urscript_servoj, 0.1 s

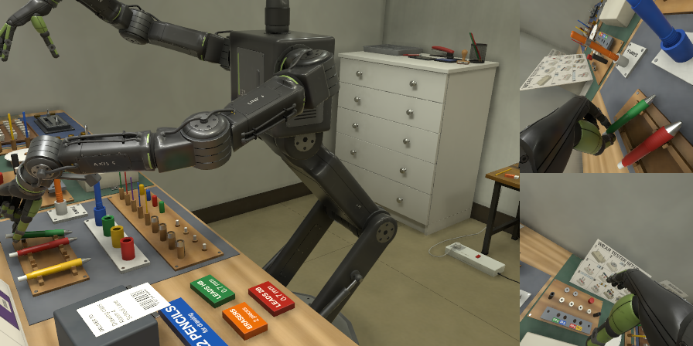R joints 106 37 -72 74 -108 90 -146, 606 -233 355, 0 0 -100, 100 0 0, 96, tips 15 -12 123, 21 106 124, 4 106 125, -13 107 122, -28 104 102. L joints 72 19 -70 44 96 -52 -78, 693 116 36, 40 5 -92, -14 99 -1, 1, tips 15 -35 124, 16 -57 126, 7 -44 70, -10 -41 62, -22 -39 56. Torso joints 379. Base. Camera 629 1128 505, -41 -84 -36, -90 44 0
servoj([1.8439, 0.6525, -1.2538, 1.2993, -1.8763, 1.5698, -2.5426]) # right
rq_move(0) # right
set_thumb([0.015, -0.012, 0.123]) # right
set_index([0.021, 0.106, 0.124]) # right
set_middle([0.004, 0.106, 0.125]) # right
set_ring([-0.013, 0.107, 0.122]) # right
set_little([-0.028, 0.104, 0.102]) # right
servoj([1.2638, 0.3357, -1.2217, 0.7647, 1.6795, -0.9038, -1.3614]) # left
rq_move(254) # left
set_thumb([0.015, -0.035, 0.124]) # left
set_index([0.016, -0.057, 0.126]) # left
set_middle([0.007, -0.044, 0.070]) # left
set_ring([-0.010, -0.041, 0.062]) # left
set_little([-0.022, -0.039, 0.056]) # left
set_torso([0.379])
set_base([0.000, 0.000, 0.0000])

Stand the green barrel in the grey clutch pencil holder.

servoj([1.8458, 0.6521, -1.2534, 1.2984, -1.8758, 1.5713, -2.5432]) # right
servoj([1.3323, 0.4190, -1.2896, 0.9343, 1.6846, -0.9171, -1.2191]) # left
set_thumb([0.016, -0.039, 0.124]) # left
set_index([0.017, -0.053, 0.125]) # left
set_little([-0.021, -0.039, 0.056]) # left
set_torso([0.378])
set_base([0.000, 0.000, 0.0001])
